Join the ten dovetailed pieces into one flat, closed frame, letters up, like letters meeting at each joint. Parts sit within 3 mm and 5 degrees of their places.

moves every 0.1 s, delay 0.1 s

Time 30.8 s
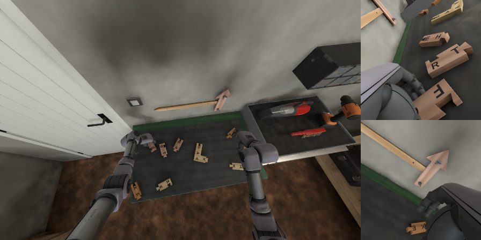C563 R584676300500600500500500600065t515506624i524587626m505587625r489540566l473537560e583652198 L442739316500600500413500452042t515483624i523425626m505426626r489460566l473463560e436645243 E500563

Lt501489499m500505499
Lt501489498i500506499m500506498r500500497l500500497
Lt501489498i499507499m500507498r500500497l500500498
Lr500500497l500500498
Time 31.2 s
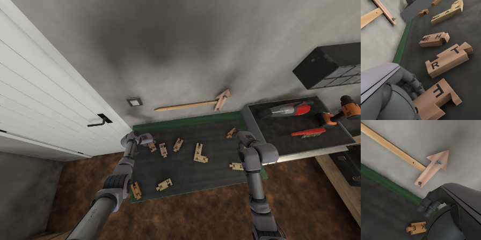C563 R584676300500600500500500600065t515506624i524587626m505587625r489540566l473537560e583652198 L442739316500600500413500452040t515481624i523426625m505426625r489460562l473463556e436645244 E500563

Lr500500497l500500498
L500497500
L500492500m500506499r500499497l500499498
L500486500
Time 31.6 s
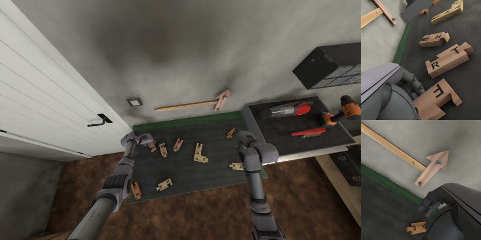C563 R584676300500600500500500600065t515506624i524587626m505587625r489540566l473537560e583652198 L442739316500600500413500451039t515481624i523426625m505426625r489460559l473463554e436646242 E500563

L499482500
L499483500r500499499l500499498
L500486500
hold
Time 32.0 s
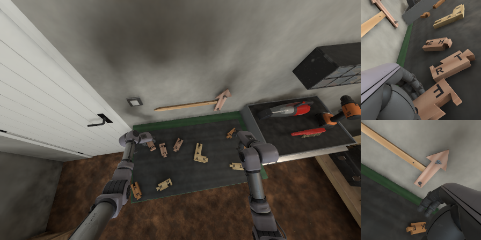C563 R584676300500600500500500600065t515506624i524587626m505587625r489540566l473537560e583652198 L442732316500600500413500451039t515481624i523426625m505426625r488459557l473461552e435649237 E500563

L500497500r500499499l500499499
L500500500
hold
hold
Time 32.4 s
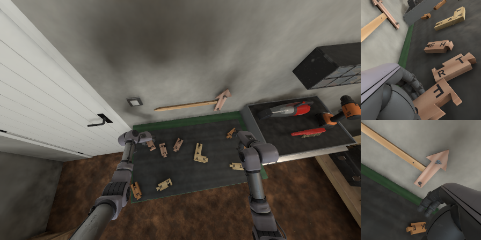C563 R584676300500600500500500600065t515506624i524587626m505587625r489540566l473537560e583652198 L442731316500600500413500452039t515481624i523426625m505426625r488457556l472460551e435649236 E500563

hold
B500498499
B502491495
B504481489
B506469483
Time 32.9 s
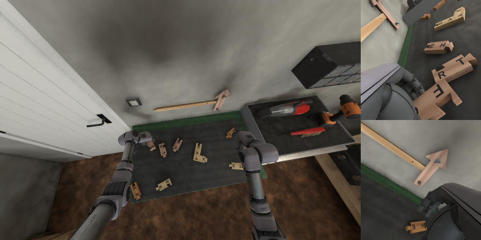C563 R584676300500600500500500600065t515506624i524587626m505587625r489540566l473537560e583652198 L441731316500600500413500452039t515481624i523426625m505426625r488457556l472460551e435649236 E500563

B507459478
B508450473
B509442468
B510436465
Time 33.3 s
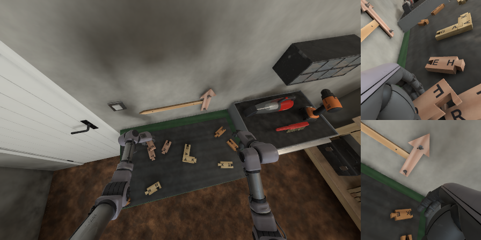C563 R584676300500600500500500600065t515506624i524587626m505587625r489540566l473537560e583652198 L442731316500600500413500452039t515481624i523426625m505426625r488457556l472460551e435649237 E500563

B511433464
B511431463
B511430462
B510431462
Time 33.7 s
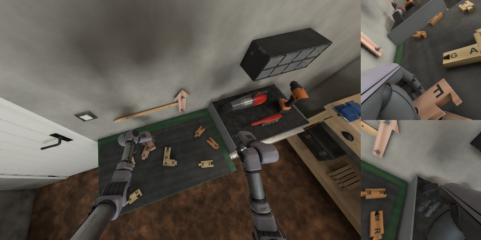C563 R584676300500600500500500600065t515506624i524587626m505587625r489540566l473537560e583652198 L442731317500600500413500452039t515481624i523426625m505426625r488457556l472460551e435649236 E500563

B510434464
B510439466
B509446470
B508453474
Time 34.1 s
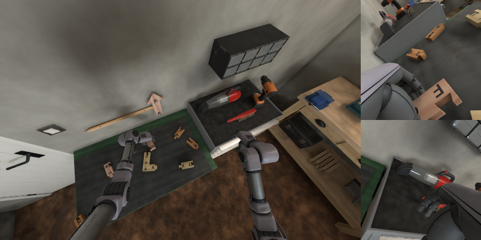C563 R584676300500600500500500600065t515506624i524587626m505587625r489540566l473537560e583652198 L442731317500600500413500452039t515481624i523426625m505426625r488457556l472460551e435649236 E500563

B506462479
B505471484
B503481490
B502492496
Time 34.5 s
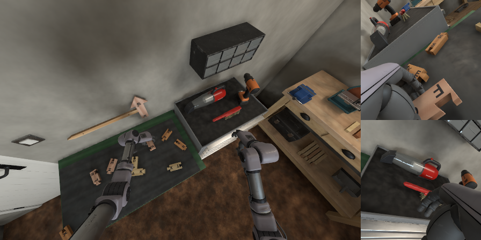C563 R584676300500600500500500600065t515506624i524587626m505587625r489540566l473537560e583652198 L442731317500600500413500452039t515481624i523426625m505426625r488457556l472460551e435649236 E500563

hold
hold
hold
hold
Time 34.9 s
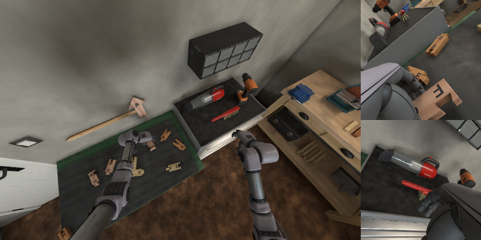C563 R584676300500600500500500600065t515506624i524587626m505587625r489540566l473537560e583652198 L442731316500600500413500452039t515481624i523426625m505426625r488457556l472460551e435649236 E500563

hold
L498499499500495500500
L496497497500489500500
L492496494500481500500
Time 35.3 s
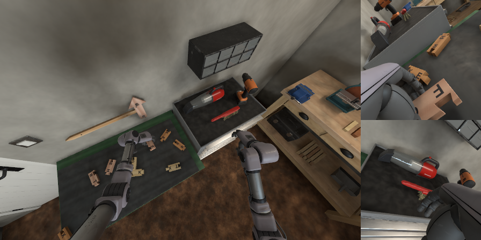C563 R584676300500600500500500600065t515506624i524587626m505587625r489540566l473537560e583652198 L441730316500600500416500445039t515481624i523426625m505426625r488457556l472460551e435650233 E500563

L490495494500476500500
L488494493500472500500
L488494493500470500500
L488495492500469500500
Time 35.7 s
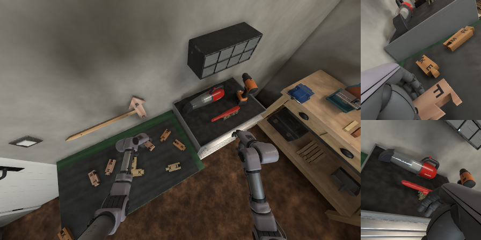C563 R584676300500600500500500600065t515506624i524587626m505587625r489540566l473537560e583652198 L436728313500600500442500418039t515481624i523426625m505426625r488457556l472460551e435654220 E500563

L488495492500468500500
L487496492500468501500
L487497492500468501500
L488498492500468501500
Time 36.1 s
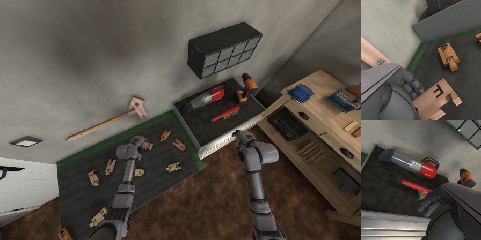C563 R584676300500600500500500600065t515506624i524587626m505587625r489540566l473537560e583652198 L431726310500600500484500401039t515481624i523426625m505426625r488457556l472460551e440656210 E500563

L488498492500468500500
L487499492500468500500
L487500492500468501500
L487501493500468501500
